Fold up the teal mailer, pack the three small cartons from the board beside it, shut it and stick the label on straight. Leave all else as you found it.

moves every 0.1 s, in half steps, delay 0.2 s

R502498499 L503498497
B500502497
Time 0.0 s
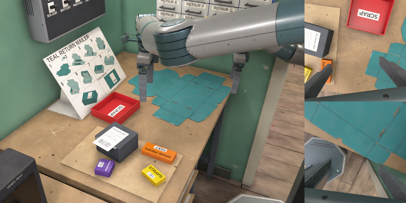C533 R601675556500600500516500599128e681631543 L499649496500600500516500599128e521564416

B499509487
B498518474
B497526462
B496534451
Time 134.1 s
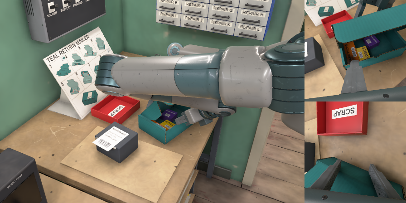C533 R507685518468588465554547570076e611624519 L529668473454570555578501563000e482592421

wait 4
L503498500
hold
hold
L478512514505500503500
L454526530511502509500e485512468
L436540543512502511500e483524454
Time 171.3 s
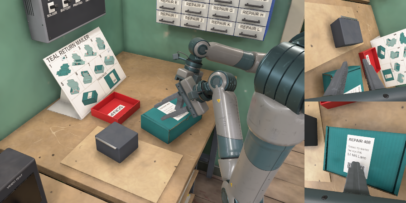C533 R534675499473593474562537569000e634633523 L512654469429565528450426544040e571666387

hold
R502508496499498498500
hold
hold
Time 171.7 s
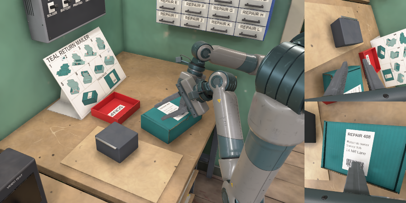C533 R534676498473593474562537569000e634633522 L512654469429565528450426544040e571666387

hold
R502490496
R502468499499500498510
R499440511500500500507
R498418531500500500504
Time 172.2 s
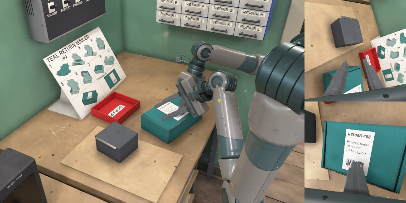C533 R534675498474593473562537569010e634633523 L512654469429565528450426544040e571666387

R500418558
R506428580500500500510
R511440597
R513446603500500500511
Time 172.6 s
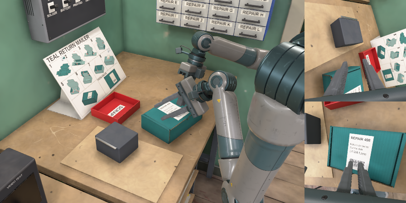C533 R534665504474593473562537569024e633626528 L512654469429565528450426544040e571666387

R513448603
R513450600502500499505
R511456586
R508466567
